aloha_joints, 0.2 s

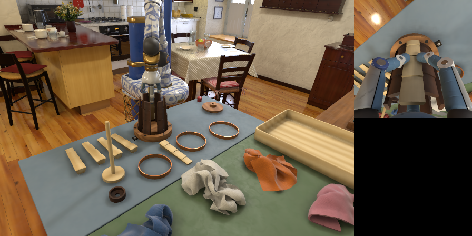R joints 63 12 21 118 -7 48 -65, 338 -264 135, 2 -3 -100, 89 46 0, 16, tips 0 -15 147, 15 8 147, -13 9 148. Torso joints 482. Base. Camera 1162 -840 598, -65 59 -49, 66 75 4
[1.091, 0.211, 0.374, 2.066, -0.118, 0.846, -1.130, 0.11, 0.000, -0.015, 0.147, 0.015, 0.008, 0.147, -0.013, 0.009, 0.148, 0.482, 0.000, 0.000, 0.000]

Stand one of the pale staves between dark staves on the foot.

[1.106, 0.179, 0.376, 2.118, -0.097, 0.765, -1.152, 0.01, 0.000, -0.011, 0.145, 0.006, 0.011, 0.144, 0.004, -0.002, 0.137, 0.482, 0.000, 0.000, 0.000]
